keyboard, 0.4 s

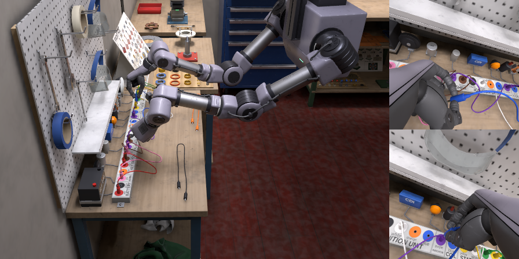R -251 859 1535, -2 99 -17, -99 1 16, 3, tips 15 37 124, 21 55 125, 5 55 125, -12 43 56, -28 40 50. L -183 875 1297, 14 62 77, 84 -49 23, 1, tips 15 -34 108, 22 -55 110, 5 -45 63, -12 -43 56, -28 -40 51. Base. Camera 1000, 0 56 83, 100 0 0

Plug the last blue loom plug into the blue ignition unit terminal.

R> a15 f40 w35 i7 e9 j1 x3 L> a4 f6 w19 i3 x1
